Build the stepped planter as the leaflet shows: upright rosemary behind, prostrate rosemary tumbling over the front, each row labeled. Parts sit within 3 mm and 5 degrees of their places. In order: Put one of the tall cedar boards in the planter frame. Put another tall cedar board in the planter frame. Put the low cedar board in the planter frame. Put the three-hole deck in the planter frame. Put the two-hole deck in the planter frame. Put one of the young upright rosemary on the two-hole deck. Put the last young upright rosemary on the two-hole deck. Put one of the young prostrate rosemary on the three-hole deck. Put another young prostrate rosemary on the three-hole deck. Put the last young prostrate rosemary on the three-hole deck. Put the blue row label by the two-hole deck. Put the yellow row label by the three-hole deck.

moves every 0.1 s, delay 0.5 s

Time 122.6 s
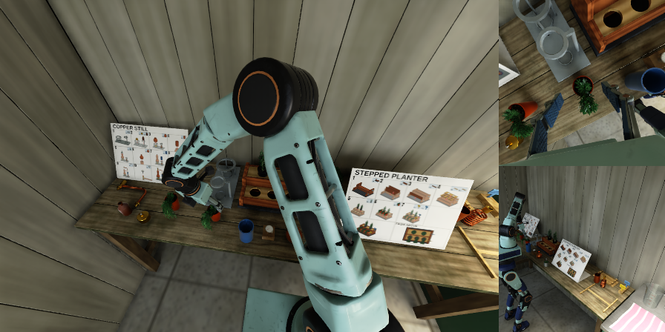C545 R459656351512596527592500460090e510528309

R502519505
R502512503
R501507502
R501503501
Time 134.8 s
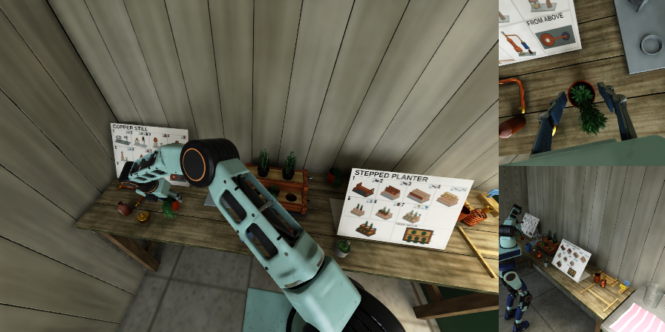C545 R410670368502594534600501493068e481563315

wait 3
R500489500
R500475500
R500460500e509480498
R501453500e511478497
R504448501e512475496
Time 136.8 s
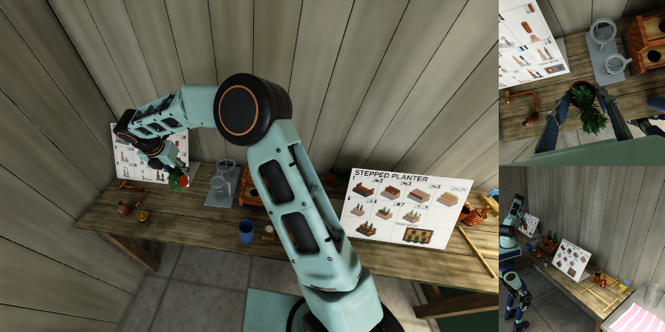C545 R432627371504594534599501487054e504531310

R552505506500504499500
R551508506500504499500
R549510506499504500500e521495495
R549513506499504500500e521497497
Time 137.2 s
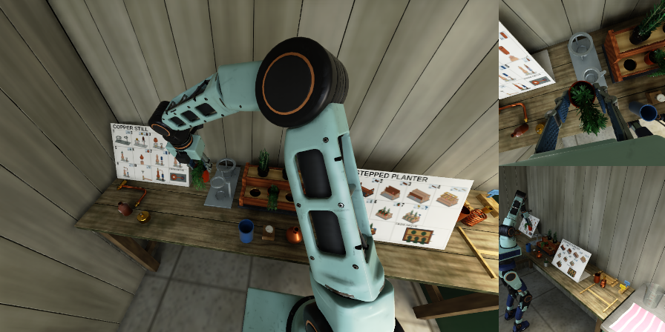C545 R455624374505594534598501481054e518522306

R549516505500504499500e517498498
R546522505500504499500
R538528504500503500500
R527535503500502500500
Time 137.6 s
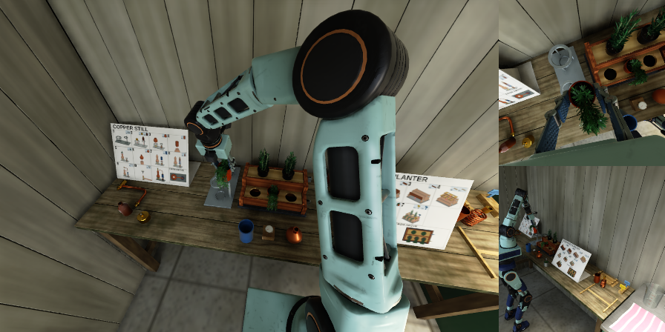C545 R477626376508594533597500475054e528517301

R515536501
R506531500
R501523499
R500514500
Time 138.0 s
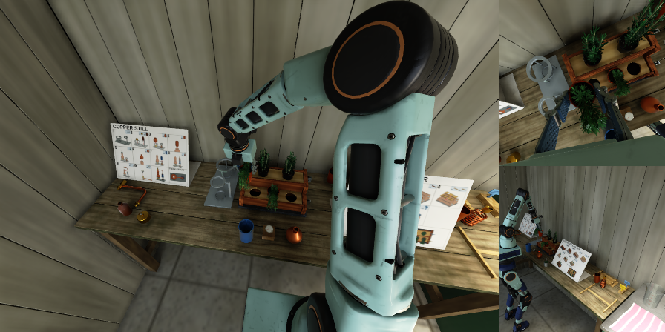C545 R499633379510594532595500469054e536516301

R500508500
R500503500
hold
hold
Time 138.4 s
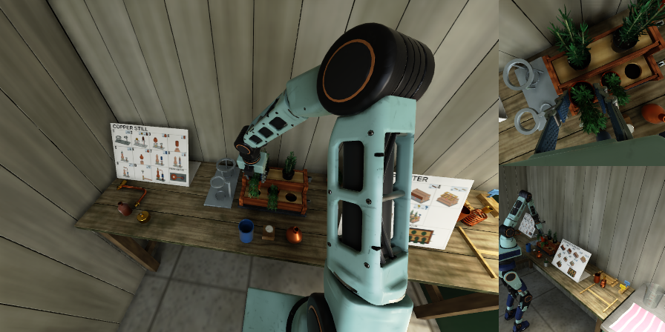C545 R507649380511594532595500467054e535521308

hold
hold
R500507499
R500516499
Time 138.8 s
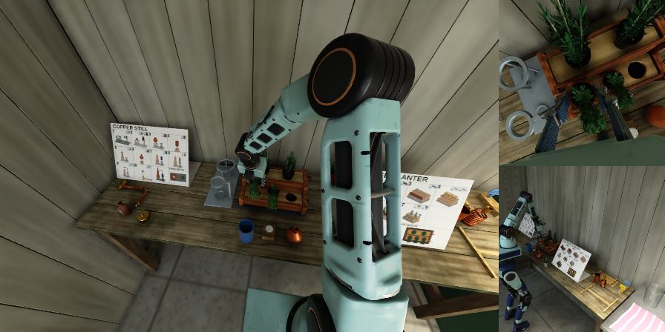C545 R507653380511594532595500467054e535522309

R500521499
R500520500
R500519499e495510511
R500516500e497509509
R500512500
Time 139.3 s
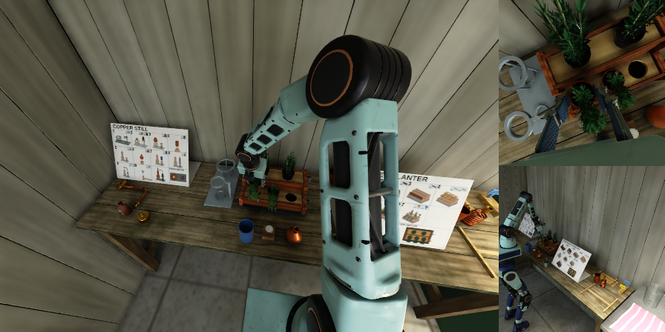C545 R507656380511594532595500467054e533524311

R499507500
hold
hold
R500502500500501500516
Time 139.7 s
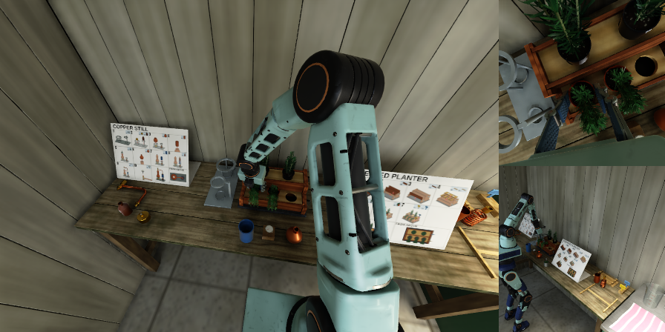C545 R507665380511594532595500467054e531528315

hold
hold
hold
R500497499
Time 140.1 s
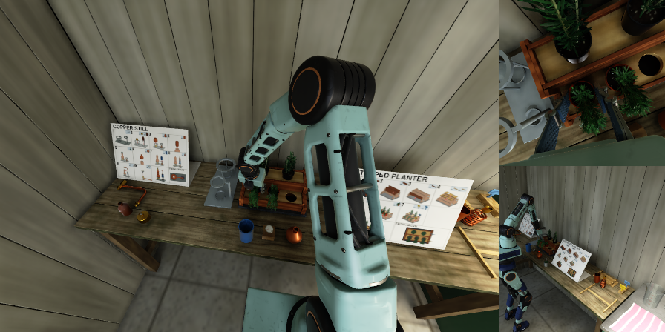C545 R507666380511594533595500468054e530529316

R499488496
R498477492
R500470489
R504468488499499500500
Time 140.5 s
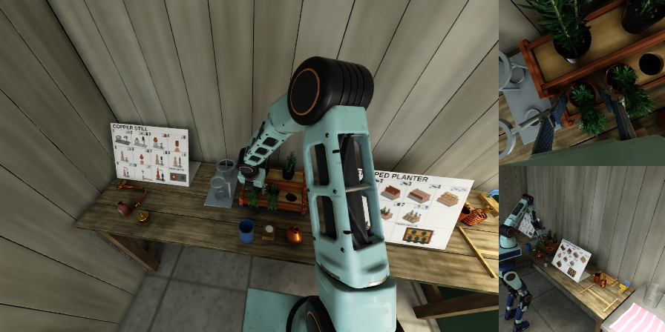C545 R507666380512594532594500467070e530529316

R517469489
R531472489498499500500
R542476490498499501500
R548480491497499501520
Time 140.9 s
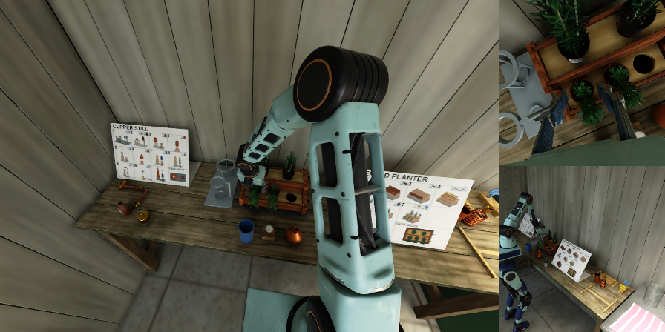C545 R506660377512594533594500467070e531525313

R552482493e531490477
R551484495498499500500
R553487498497499500500
R552490503497498501500
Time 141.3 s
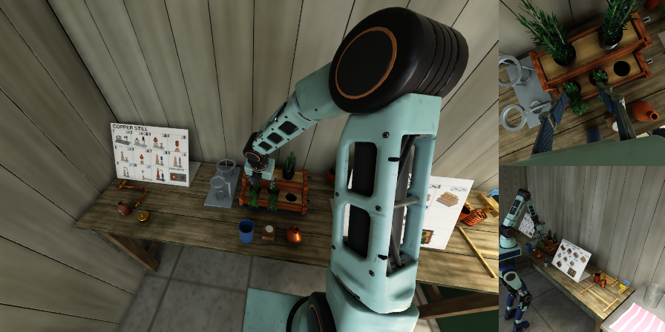C545 R518645372510594531595500468070e541514298

R552495509497498501500
R551500514
R550505519498499500500
R547509524498498500500
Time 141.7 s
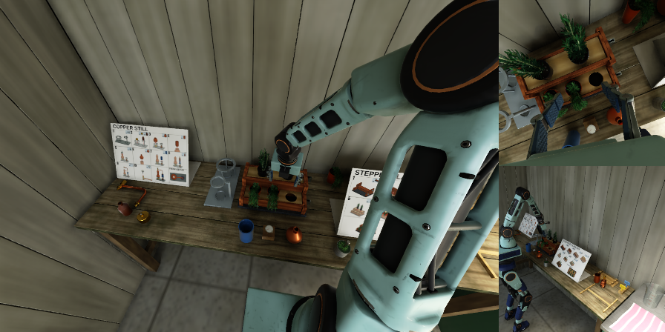C545 R538639370509595529595500470090e550511291

R546513527498499500500e534525520
R544515529498499500500e532529521
R543515530499499500500e528531521
R542515530499499500500e525532520
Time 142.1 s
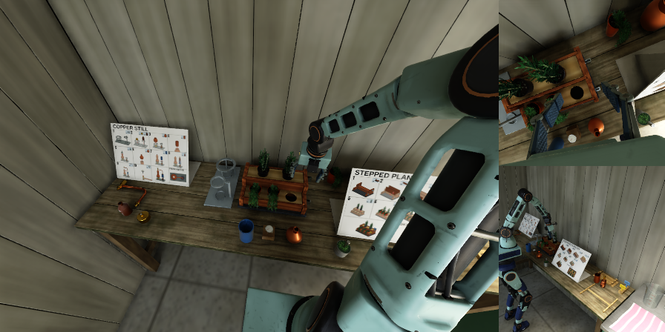C545 R560637374507596526596501472090e562513288

R542515529499499500500e523534520
R543516530499499499500e520537521
R542516529499499499500
R539515528499499500500
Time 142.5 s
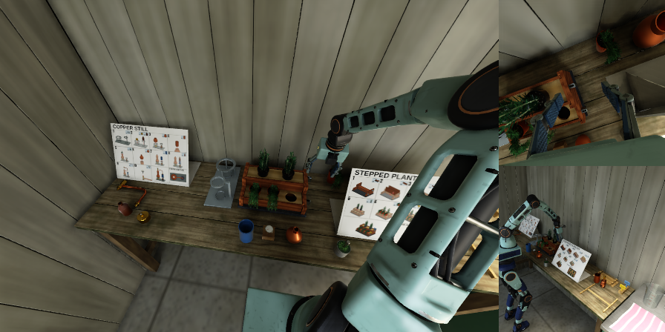C545 R580643386505597522597501475090e577524296

R529514521
R519512514500499499500
R510508508
R503506504
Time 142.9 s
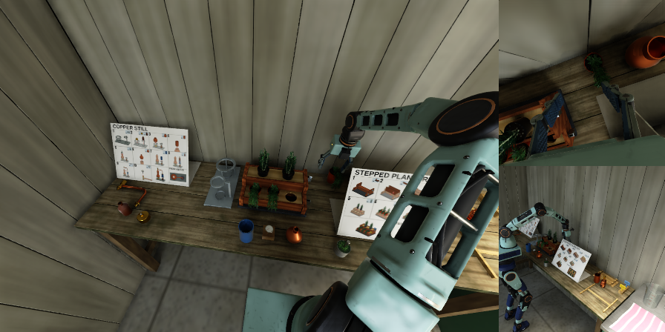C545 R599649399504598519597500476090e588539305

R501503502
hold
hold
hold
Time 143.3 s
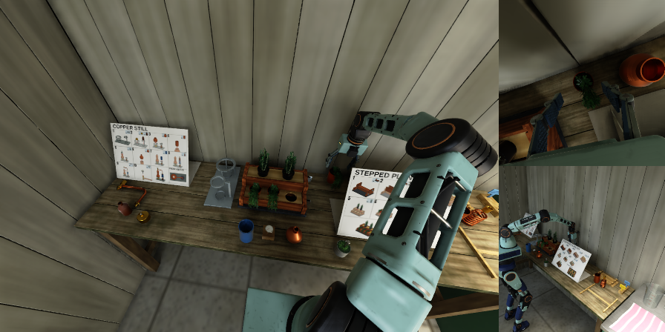C545 R610655407503598517598501478090e592554313

R501505502501504500500
R503511504501507500500
R503519505501506500500
R503523505500503500500
R502523505500501500500
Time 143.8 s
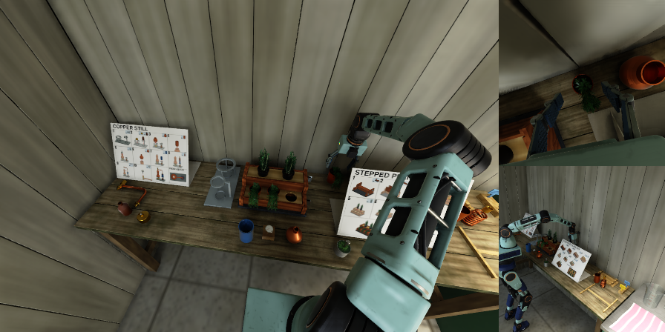C545 R611656408504598518598500478090e592556314

R502519504
R501514502
R500508502
hold
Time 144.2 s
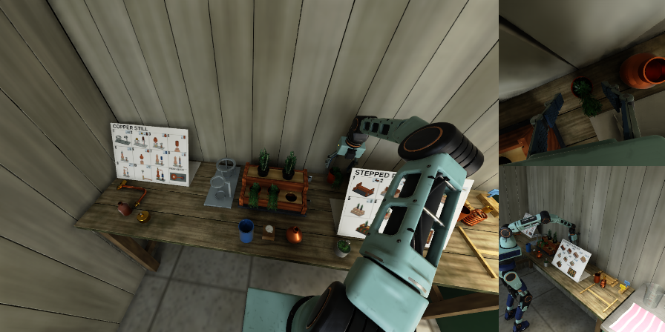C545 R612662409505598519596500471090e592561317

R500501500
R500500500500500500460
R500500500500500500460
R499500500500500500460
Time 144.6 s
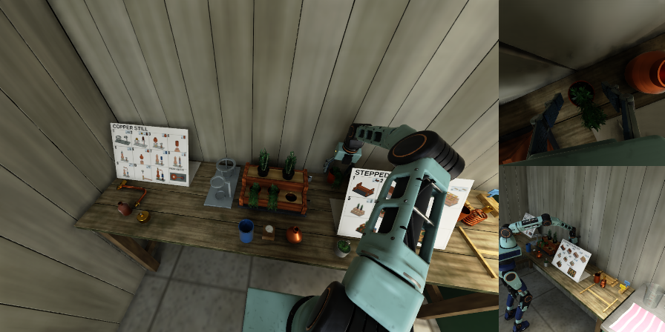C545 R612669411506598518595500470090e592565319

R500500500500500500460
R500500500500500500460
R500500500500500500460
R500500500500500500490
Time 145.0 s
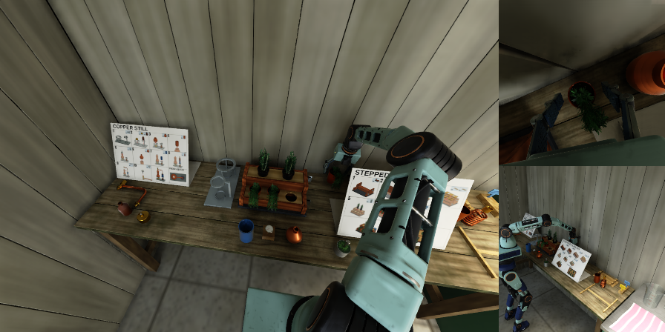C545 R612670411506598519595500470090e592565319

R500500500500500500490
R500500500500500500490
hold
hold
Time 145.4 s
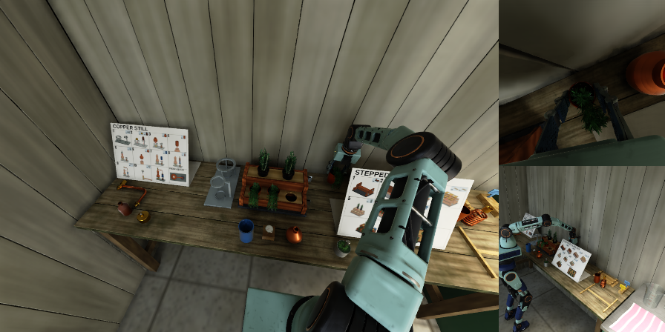C545 R612670411506598519595500470054e592565319

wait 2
R500488500
R499474500
R499458499
R498450498e499475489
R496446496
R494446494
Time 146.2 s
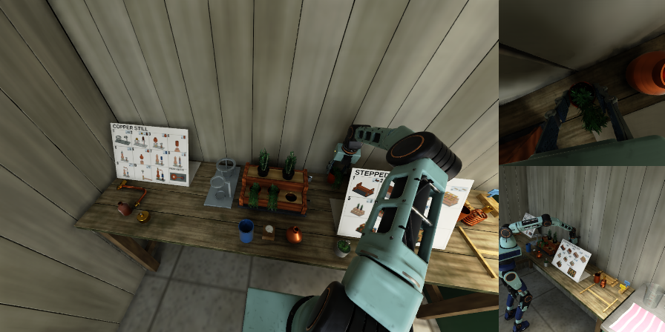C545 R612669411506598519595500470054e591564319

R489448491
R485451488499501500500
R479456482
R472463477500501500500
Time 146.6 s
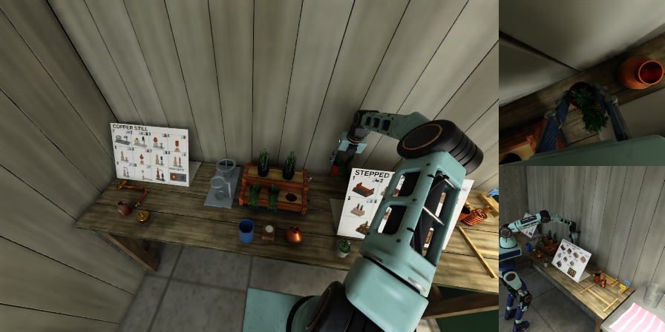C545 R611652410506598519595500470054e591557316

R466477472500502500500e487466473
R461490468e486469474
R460500467499501501500
R458504466499502501500
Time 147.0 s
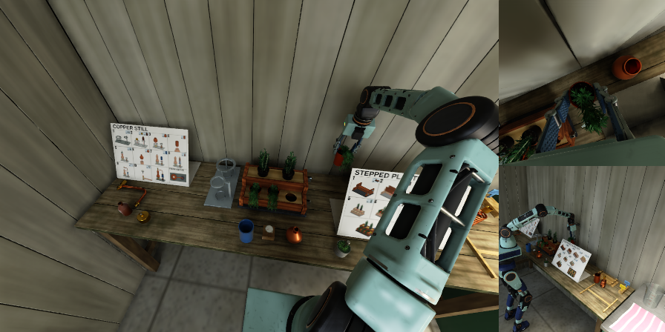C545 R606630406506598519595500469054e587542309

R456508469
R455511472499501501500
R454515477499502501500
R454519481
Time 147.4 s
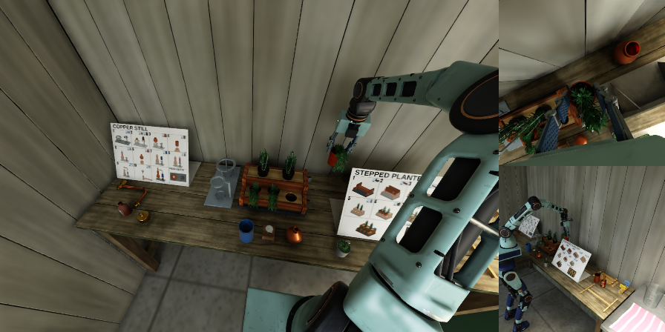C545 R591621393507598519595500467054e580527297

R454524486499501500500
R459529489499502500500
R467537492e493508520
R477541495
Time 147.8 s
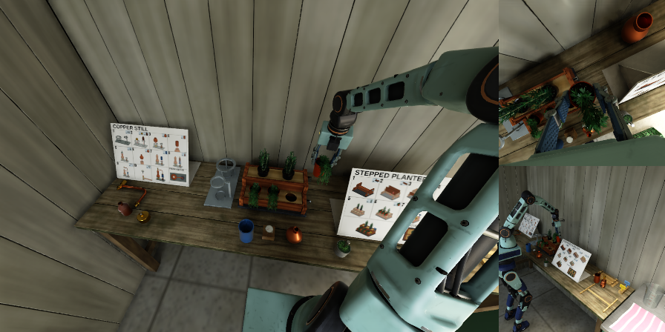C545 R572625380507598519594500465054e571516289

R488535497
R495525498
R499515499
R500509500
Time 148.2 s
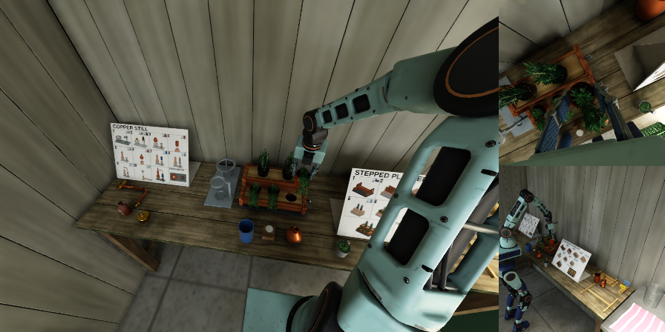C545 R553637374508598518593499462054e562515292

hold
hold
hold
hold
